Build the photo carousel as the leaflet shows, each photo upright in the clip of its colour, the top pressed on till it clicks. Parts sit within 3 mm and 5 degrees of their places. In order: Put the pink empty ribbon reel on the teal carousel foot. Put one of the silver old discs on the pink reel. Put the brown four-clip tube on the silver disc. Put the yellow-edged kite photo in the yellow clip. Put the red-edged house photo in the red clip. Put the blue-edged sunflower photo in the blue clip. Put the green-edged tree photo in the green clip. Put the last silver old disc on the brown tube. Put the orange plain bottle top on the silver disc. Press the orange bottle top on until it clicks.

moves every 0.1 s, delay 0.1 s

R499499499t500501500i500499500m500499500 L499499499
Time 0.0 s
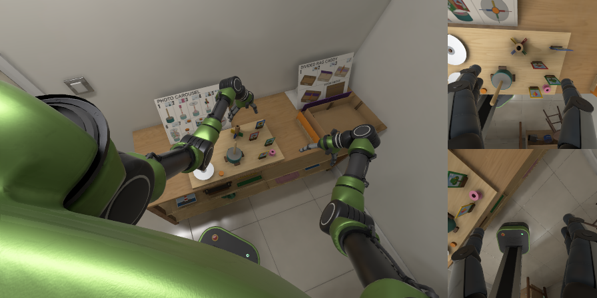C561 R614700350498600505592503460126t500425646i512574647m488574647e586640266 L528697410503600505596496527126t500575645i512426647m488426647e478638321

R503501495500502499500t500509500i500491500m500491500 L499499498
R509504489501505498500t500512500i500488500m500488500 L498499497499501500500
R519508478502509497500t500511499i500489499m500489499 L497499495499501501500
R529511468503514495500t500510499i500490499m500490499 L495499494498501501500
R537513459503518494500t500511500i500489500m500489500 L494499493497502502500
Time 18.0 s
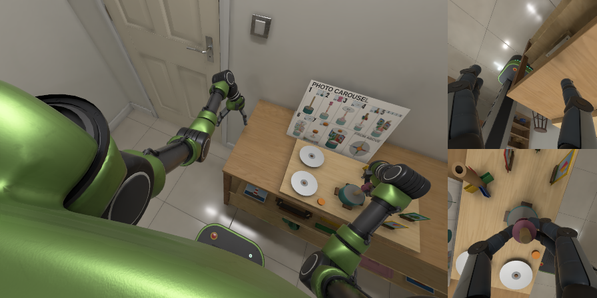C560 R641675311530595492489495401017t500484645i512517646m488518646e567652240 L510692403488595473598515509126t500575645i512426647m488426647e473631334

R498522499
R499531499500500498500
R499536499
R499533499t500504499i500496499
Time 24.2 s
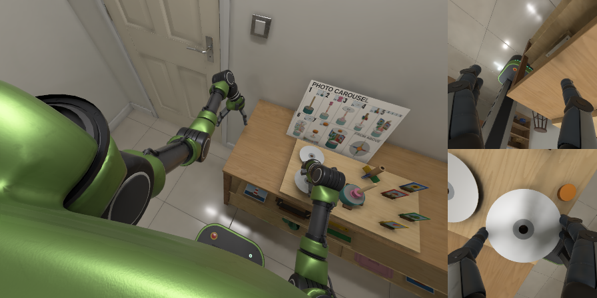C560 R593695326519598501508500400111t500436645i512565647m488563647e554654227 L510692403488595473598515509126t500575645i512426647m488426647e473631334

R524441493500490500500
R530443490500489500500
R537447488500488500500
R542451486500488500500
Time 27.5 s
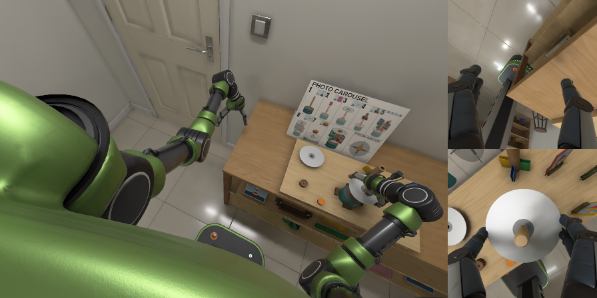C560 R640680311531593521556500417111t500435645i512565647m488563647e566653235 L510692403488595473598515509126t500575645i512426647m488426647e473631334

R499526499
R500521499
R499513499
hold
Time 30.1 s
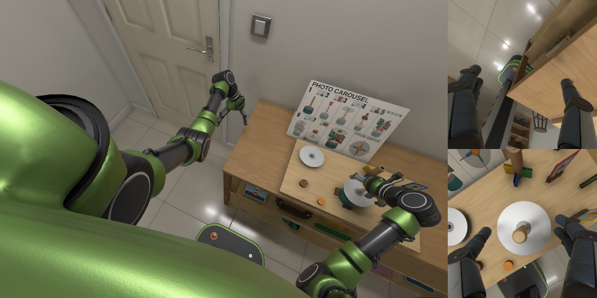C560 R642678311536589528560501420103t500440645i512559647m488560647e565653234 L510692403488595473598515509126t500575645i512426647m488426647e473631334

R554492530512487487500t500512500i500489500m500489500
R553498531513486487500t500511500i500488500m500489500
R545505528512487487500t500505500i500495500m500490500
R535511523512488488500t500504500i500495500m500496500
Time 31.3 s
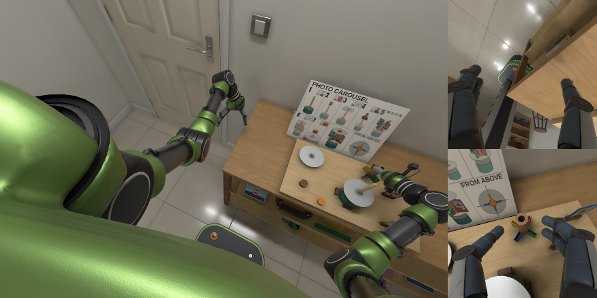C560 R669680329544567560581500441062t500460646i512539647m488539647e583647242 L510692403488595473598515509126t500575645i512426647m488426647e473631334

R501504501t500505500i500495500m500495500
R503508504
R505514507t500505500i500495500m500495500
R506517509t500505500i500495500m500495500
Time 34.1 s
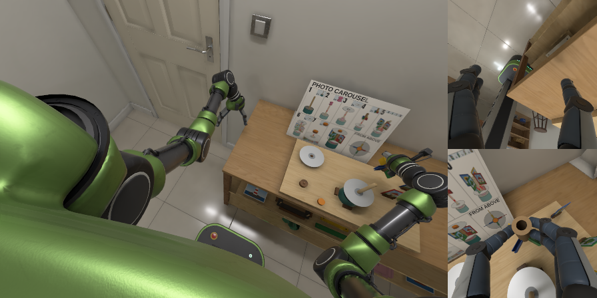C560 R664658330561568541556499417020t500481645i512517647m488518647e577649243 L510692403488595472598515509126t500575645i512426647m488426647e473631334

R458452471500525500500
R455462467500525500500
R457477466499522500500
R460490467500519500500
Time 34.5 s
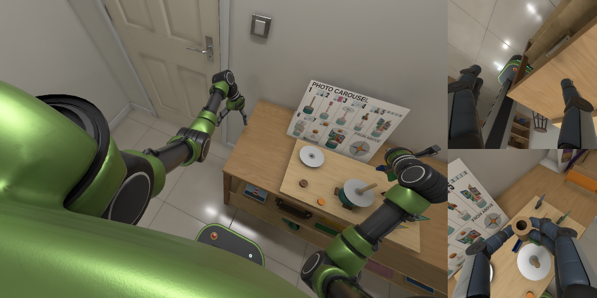C560 R651643321570568522531499405020t500481645i512517647m488518647e568652240 L510692403488595473598515509126t500575645i512426647m488426647e473631334

R468501472500513500500
R476507477500508500500
R486507485
hold
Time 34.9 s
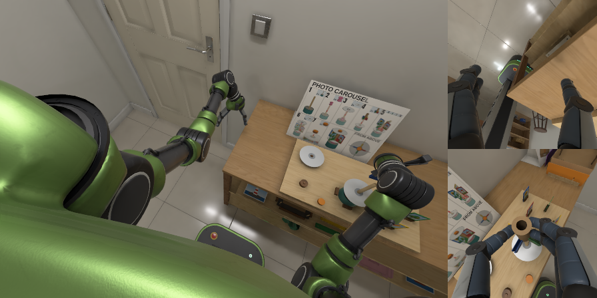C560 R641643312573568511517499401020t500481645i512517647m488518647e559654233 L510692403488595473598515509126t500575645i512426647m488426647e473631334

hold
hold
hold
hold
R499502499500501501500
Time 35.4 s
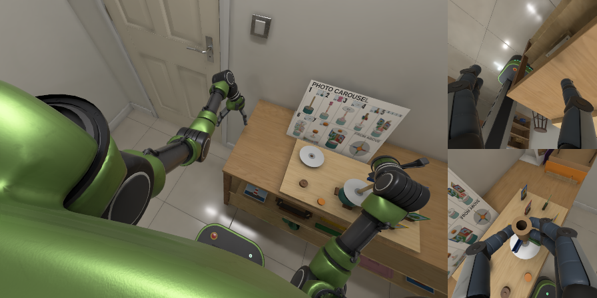C560 R640644311573568511516498401020t500481645i512517647m488518647e557654231 L510692403488595473598515509126t500575645i512426647m488426647e473631334

R499505499501503502500
R499509498501503503500
R499512498501503502500
R500514498
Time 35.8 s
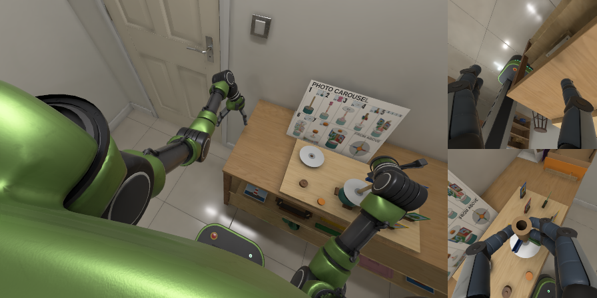C560 R640646311571570509513499401020t500481645i512517647m488518647e557654231 L510692403488595473598515509126t500575645i512426647m488426647e473631334

R500515499
R500519499
R499523499
R499533499
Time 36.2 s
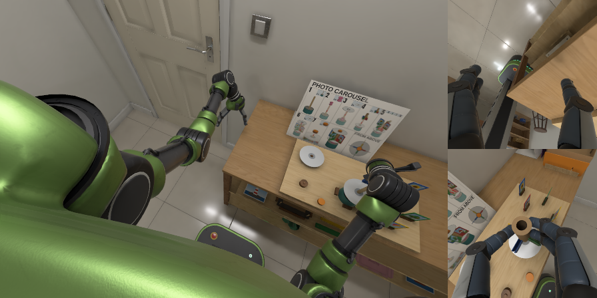C560 R640652311571570508512500401020t500481645i512517647m488518647e556654229 L510692403488595473598515509126t500575645i512426647m488426647e473631334

R499540499
R500543499
R500541498
R500533498
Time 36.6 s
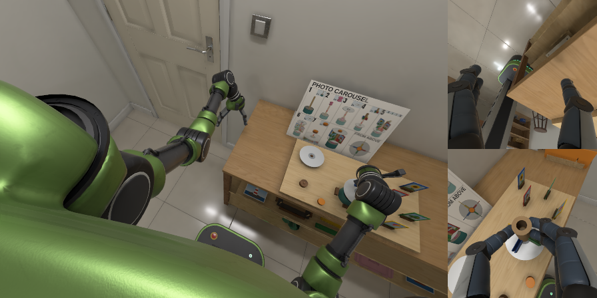C560 R640665311571570508512500401020t500481645i512517647m488518647e552654224 L510692403488595473598515509126t500575645i512426647m488426647e473631334

R499524498
R499514499
hold
hold
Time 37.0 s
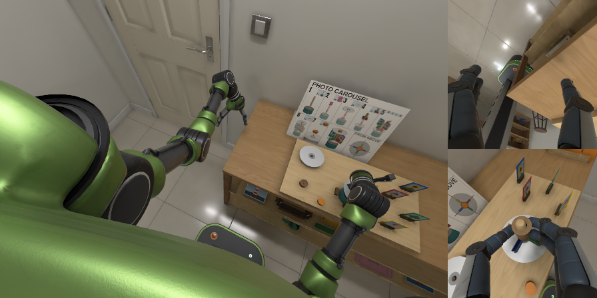C560 R640673310571570508512500401020t500480645i512517647m488518647e550654222 L510692403488595473598515509126t500575645i512426647m488426647e473631334

hold
Rt500507498i500495499m500495498
Rt500502499i500498499m500498499
Rt500499500i500501500m500501500
Rt500498500i500502500m500502500
Rt500497500i500503500m500503500
Rt500496500i500504500m500504500
Rt500493500i500508500m500507500
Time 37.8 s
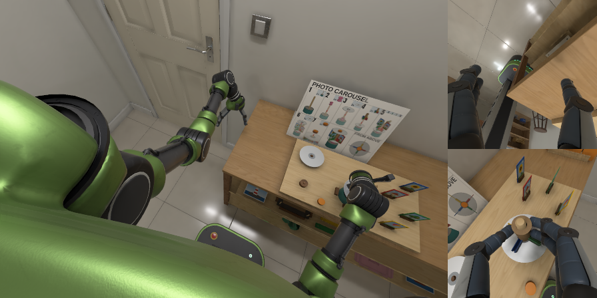C560 R640673311571570508512500401025t500478646i512519647m488520647e550654222 L510692403488595473598515509126t500575645i512426647m488426647e473631334

hold
Rt500497500
hold
R499498499
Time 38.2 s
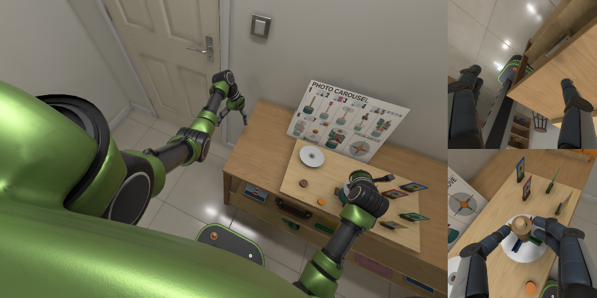C560 R640673310571570509512500401038t500472646i512527647m488527647e550654222 L510692403488595473598515509126t500575645i512426647m488426647e473631334

R495491498
R490482498
R484473496
R481469492500501500500
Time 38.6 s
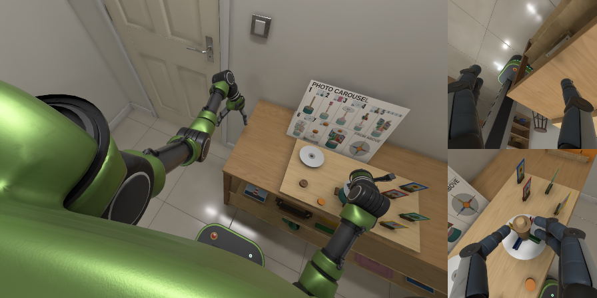C560 R638670310571570509512500401038t500472646i512527647m488527647e550654221 L510692403488595473598515509126t500575645i512426647m488426647e473631334

R483471482500505500500
R489478471500509499500
R500491458500514498500
R511504448500518498500
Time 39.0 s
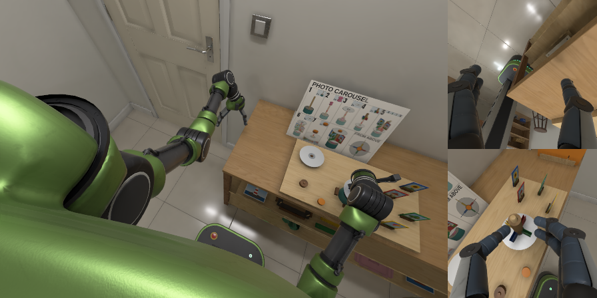C560 R633661304572569505507500400038t500472646i512527647m488527647e548654219 L510692403488595472598515509126t500575645i512426647m488426647e473631334

R524517446500520497500
R534526450499520497500
R543534461499520497500
R549538472499520497500
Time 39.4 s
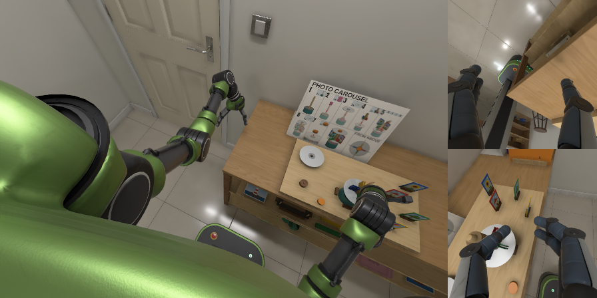C560 R641666287573568488485500401038t500472646i512527647m488527647e543653214 L511692403488595473598515509126t500575645i512426647m488426647e474631335

R551539485500520497500
R550538494500519497500
R541531500500516498500
R532526502500512498500
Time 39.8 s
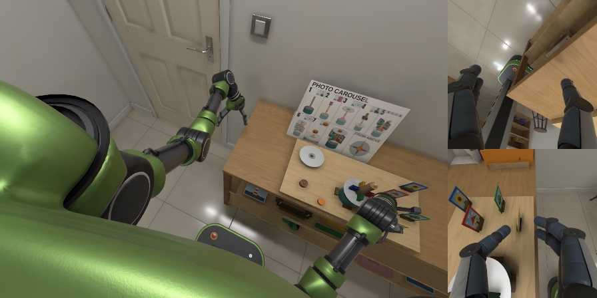C560 R657679281570565472463500407038t500472646i512527647m488527647e547654220 L511692403488595473598515509126t500575645i512426647m488426647e473631335

R524523499
R519524495
R517524493
R514522493500500500500
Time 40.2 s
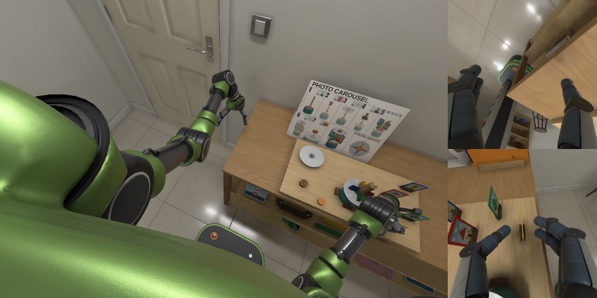C560 R665687281569565466456500410038t500472646i512527647m488527647e554654226 L510692403488595473598515509126t500575645i512426647m488426647e473631334

R510515495
hold
hold
hold
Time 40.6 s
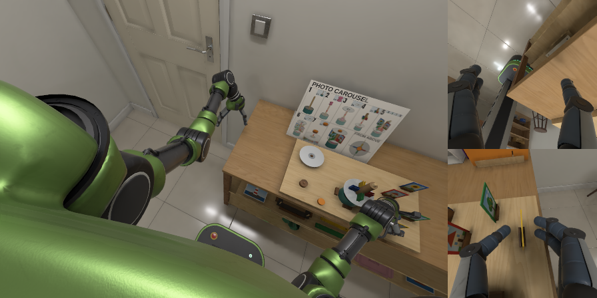C560 R668693279568565466456500410038t500472646i512527647m488527647e555654227 L510692403488595473598515509126t500575645i512426647m488426647e473631334

hold
Rt500505500i500494500m500495500
hold
Rt500505500i500494500m500495500
Rt500505500i500494500m500495500
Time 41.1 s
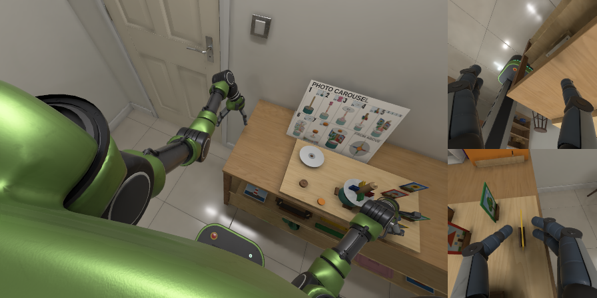C560 R668693279568565466456500410030t500476646i512522647m488523647e555654227 L510692403488595473598515509126t500575645i512426647m488426647e473631334

Rt500505500i500494500m500495500
Rt500505500i500494500m500495500
Rt500505500i500494500m500495500
Rt500505500i500494500m500495500
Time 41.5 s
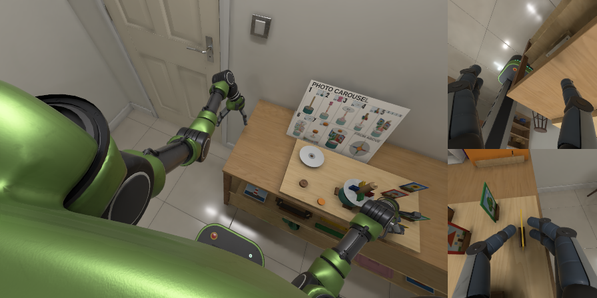C560 R668693279568565466456500410018t500482646i512516647m488518647e555654227 L510692403488595473598515509126t500575645i512426647m488426647e473631334

Rt500505500i500494500m500495500
Rt500505500i500494500m500495500
Rt500505500i500494500m500495500
Rt500505500i500494500m500495500
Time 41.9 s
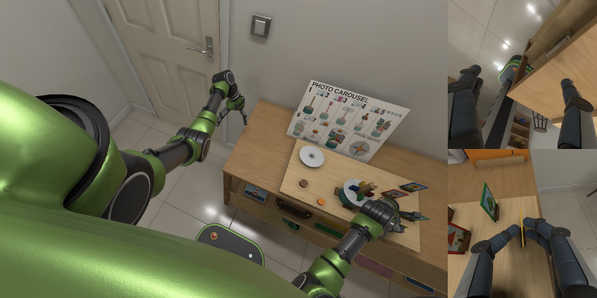C560 R668693279568565466456500410006t500488646i512509647m488512647e555654227 L510692403488595473598515509126t500575645i512426647m488426647e473631334

Rt500505500i500496499m500495500
Rt500500499i500498499m500495500
Rt500503498i500496498m500499499
Rt500506497i500493497m500498498
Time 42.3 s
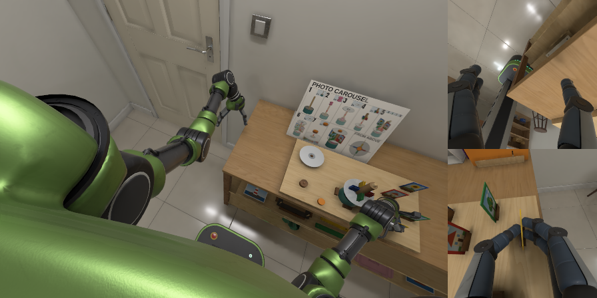C560 R668693279568565466456500410000t500490646i512507647m488507647e555654227 L510692403488595473598515509126t500575645i512426647m488426647e473631334

Rt500509496i500492496m500496497
Rt500509497i500491497
hold
hold
R499495499i500491496
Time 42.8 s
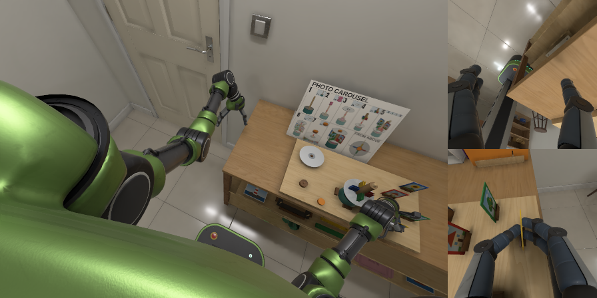C560 R668693279568565466456500410000t500491645i512506647m488506645e555654227 L510692403488595473598515509126t500575645i512426647m488426647e473631334

R499486499t500508496
R499477500500499500500
R499472502500496500500
R498470505499491500500
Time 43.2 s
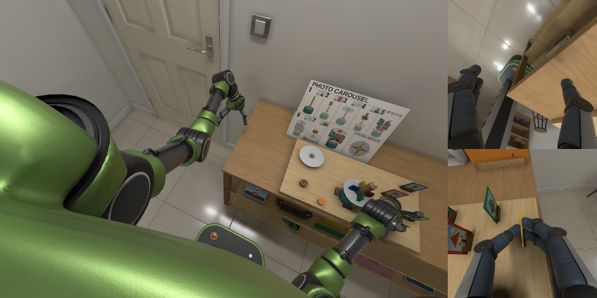C560 R668689279569565466456500410000t500491645i512506647m488506645e555654227 L510692403488595473598515509126t500575645i512426647m488426647e473631334

R498471508499486500500
R497471512499481500500
R496472516499477499500
R495473520499475499500
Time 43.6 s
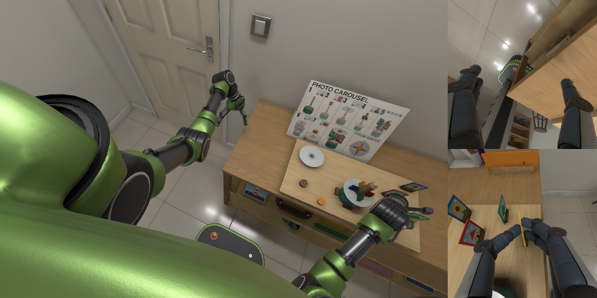C560 R668680282572564475468499405000t500492645i512505647m488507646e554654226 L510692403488595473598515509126t500575645i512426647m488426647e473631334

R494473522499474499500
R492474524499474499500m500494498
R491475526499474499500
R490477527499475500500
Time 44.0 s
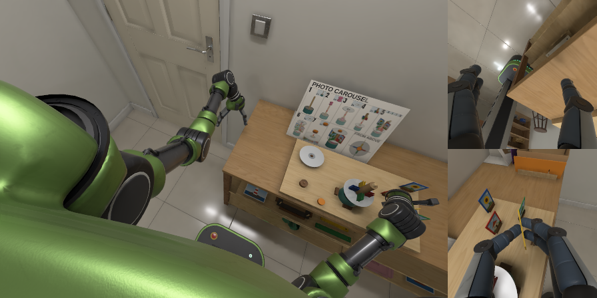C560 R666671290577564496496498400000t500492645i512505647m488507646e553654226 L510692403488595473598515509126t500575645i512426647m488426647e473631335

R489479529499475500500
R487482529499474500500
R486484529499474500500
R485486528500474500500
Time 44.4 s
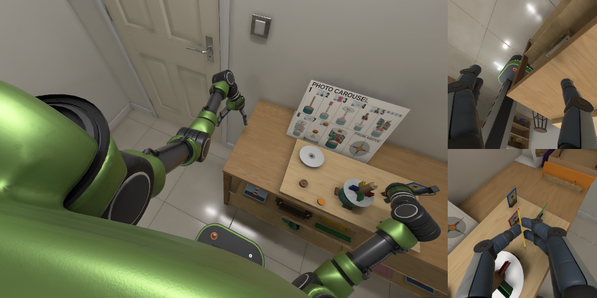C560 R663664300575563517525496403000t500491645i512505647m488507646e556654228 L510692403488595473598515509126t500575645i512426647m488426647e473631334

R484488528500474500500
R483492526499474500500
R483495525499474499500
R483497523499475499500
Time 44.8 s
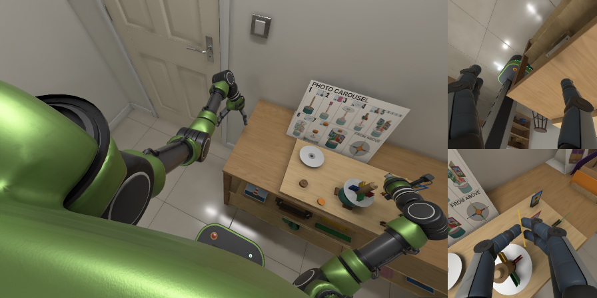C560 R658661310567564538552495415000t500491645i512505647m488507646e560654230 L510692403488595473598515509126t500575645i512426647m488426647e473631334

R483500520499475500500
R483502517499475500500
R483504513499476500500
R483506509499479500500
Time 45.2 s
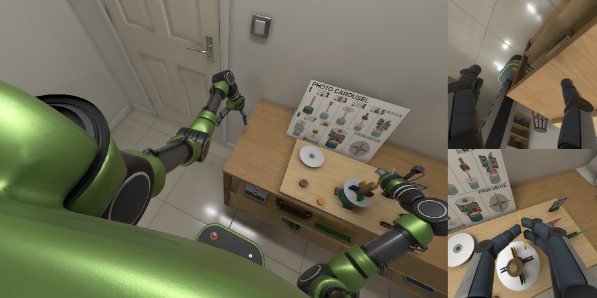C560 R652660318555564554574494433000t500491645i512505647m488507646e565653233 L510692403488595473598515509126t500575645i512426647m488426647e473631334

R483509505499484500500
R486508503500490500500
hold
hold
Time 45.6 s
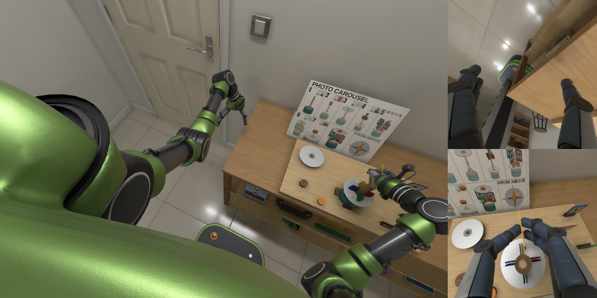C560 R646663321543564564586493449000t500491645i512505647m488507646e567653234 L510692403488595473598515509126t500575645i512426647m488426647e473631334

hold
hold
R500500498500501502500
R499500497501502503500
R499500497501504503500
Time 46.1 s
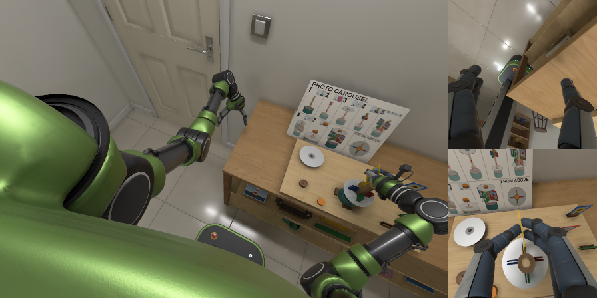C560 R645664321542564564587493451000t500491645i512505647m488507646e567653234 L510692403488595473598515509126t500575645i512426647m488426647e473631334

R498500496501505503500
R498502496501504503500
R499506496501503503500
R499510497
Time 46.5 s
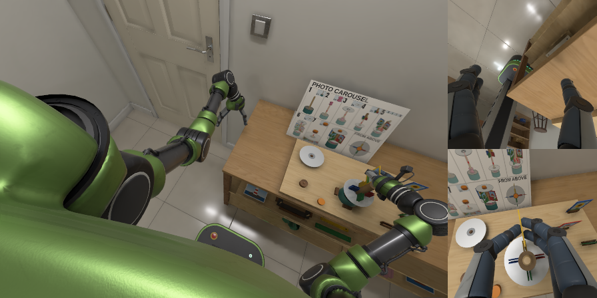C560 R645664320542565563585497447000t500491645i512505647m488507646e566653233 L510692403488595473598515509126t500575645i512426647m488426647e473631334

R500513498
R499515499
R499516499t500507498i500492497m500493497
R499516499
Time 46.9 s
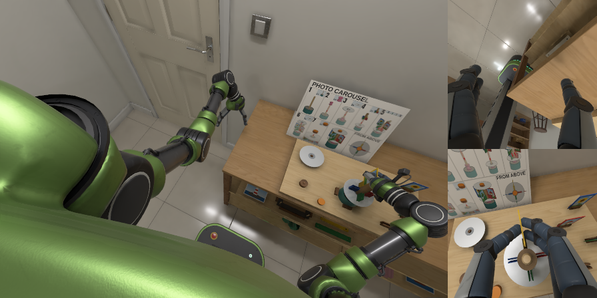C560 R645668320542565563584499446000t500491645i512505647m488507646e564653232 L510692403488595473598515509126t500575645i512426647m488426647e473631334

R499514499
R499510499
hold
hold
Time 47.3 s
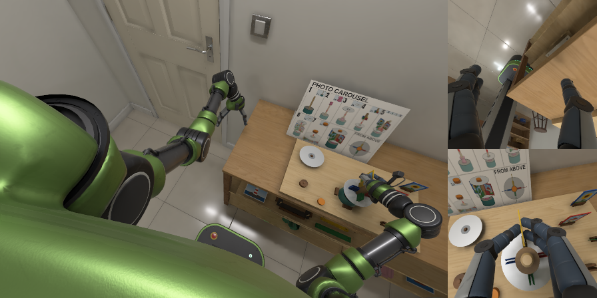C560 R645673320542565563584499446000t500491646i512505647m488507646e563653232 L510692403488595473598515509126t500575645i512426647m488426647e473631334

hold
Rt500506498i500494498m500495498
R500499499t500502499i500498499m500498499
Rt500499500i500501500m500501500
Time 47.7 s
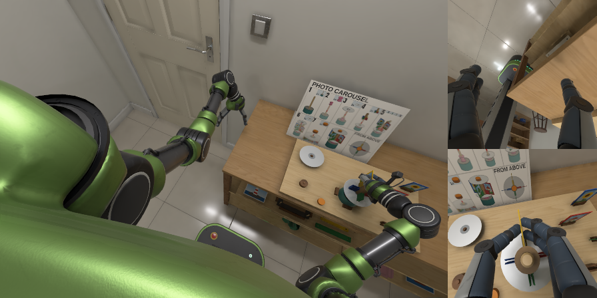C560 R645674320542565563584499446000t500491646i512505647m488507646e563653232 L510692403488595473598515509126t500575645i512426647m488426647e473631334

Rt500498500i500502500m500502500
Rt500497500i500503500m500503500
Rt500496500i500504500m500504500
Rt500489499i500514499m500512500
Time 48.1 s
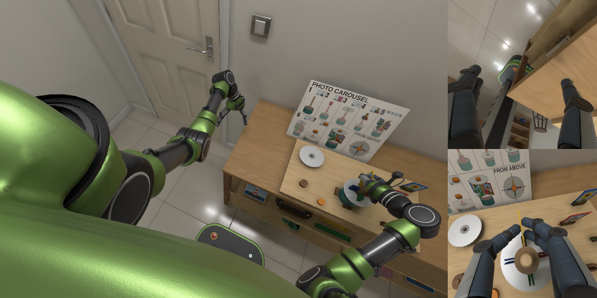C560 R645674319542566563584499446002t500489646i512507648m488509646e563653232 L510692403488595473598515509126t500575645i512426647m488426647e473631334

Rt500491499i500512499m500509500
Rt500494500m500507501
hold
R499498499i500501500
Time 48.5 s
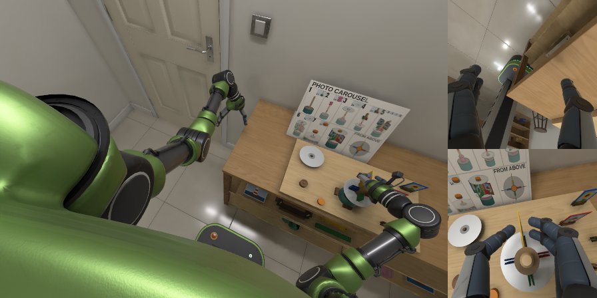C560 R645674319542566563584499446022t500479645i512519647m488518646e563653232 L510692403488595473598515509126t500575645i512426647m488426647e473631334

R499490499
R499480499
R500470500500501500500
R501466500500502500500
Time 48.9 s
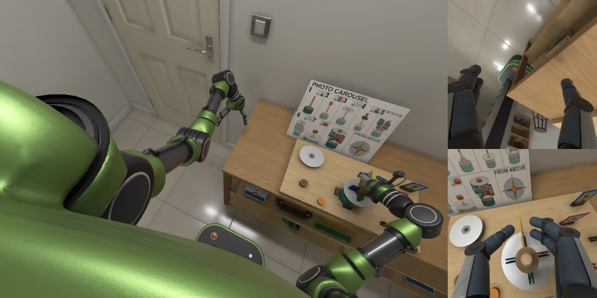C560 R645671319542566563584499445024t500479646i512520647m488519647e564653232 L510692403488595473598515509126t500575645i512426647m488426647e473631334

R503469500500506501500
R505474500500511502500
R508482500500517503500
R511488500499522504500
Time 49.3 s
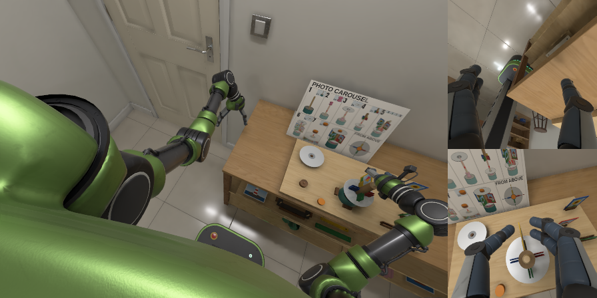C560 R646661320545566560581500441024t500479646i512520647m488519647e565653233 L510692403488595473598515509126t500575645i512426647m488426647e473631334

R513494499499524504500
R515498500499525504500
R517502499499525504500
R519504499499525504500
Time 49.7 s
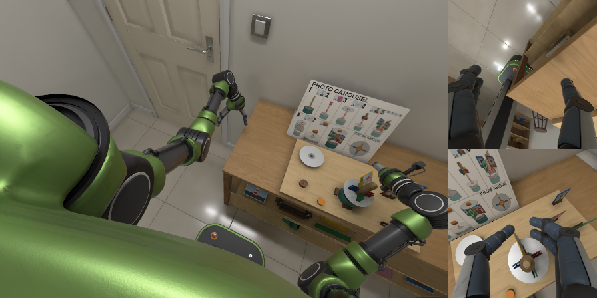C560 R651659319555569546563502422024t500479646i512520647m488519647e565653234 L510692403488595473598515509126t500575645i512426647m488426647e473631334

R520508498499525504500
R521511499500525504500
R522514498500525504500
R522515498499525504500
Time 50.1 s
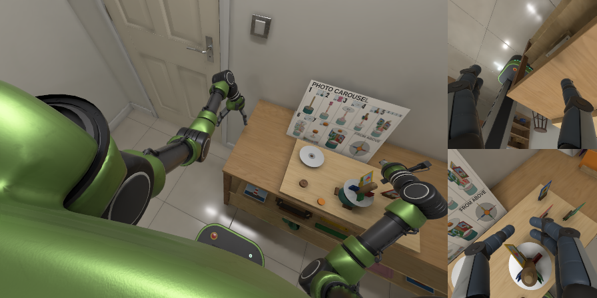C560 R658661319562573529538504408024t500479646i512520647m488519647e566653236 L510692403488595473598515509126t500575645i512426647m488426647e473631334

R522516497499525504500
R521518497499525504500
R521519497499525504500
R520520496499525504500
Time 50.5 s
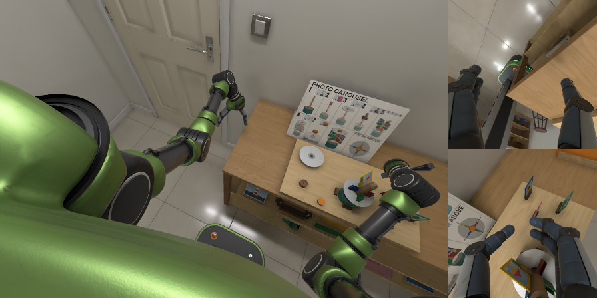C560 R665667318564576510510504401024t500479646i512520647m488519647e569652240 L510692403488595473598515509126t500575645i512426647m488426647e473631334

R520520496499525504500
R519521496499525504500
R518521496499524504500
R517520495499523504500
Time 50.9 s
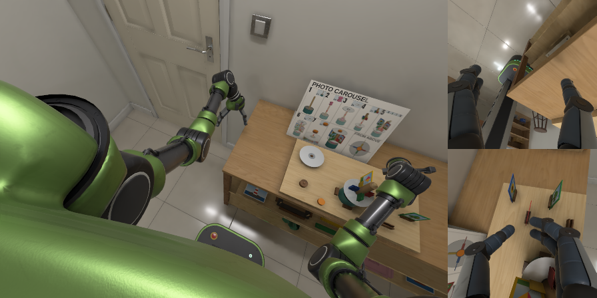C560 R672674316560579490481502402024t500479646i512520647m488519647e574650245 L510692403488595473598515509126t500575645i512426647m488426647e473631334

R516521494499520503500
R516522493500515502500
R517524492500509501500
R517526491
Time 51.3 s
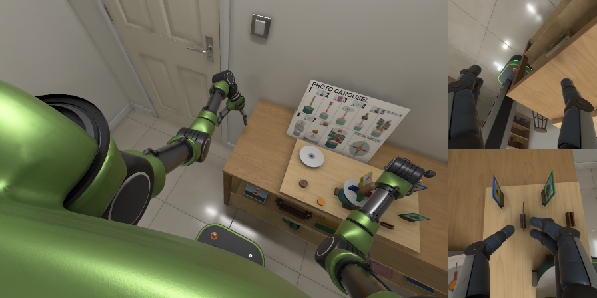C560 R677682314553582476458500409024t500479646i512520647m488519647e579647251 L510692403488595473598515509126t500575645i512426647m488426647e473631334

R516526491
R514523492
R509515494
hold
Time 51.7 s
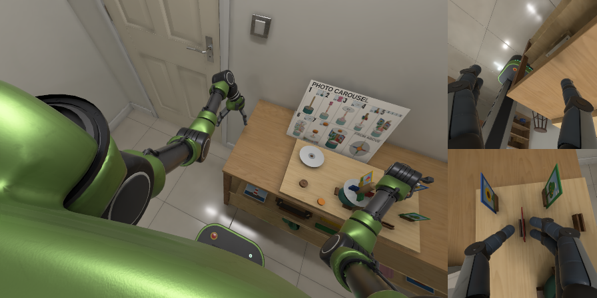C560 R683690311551582474455500411024t500479646i512520647m488519647e582646252 L510692403488595473598515509126t500575645i512426647m488426647e473631334

hold
hold
Rt500505500i500496500m500495500
Ri500495500
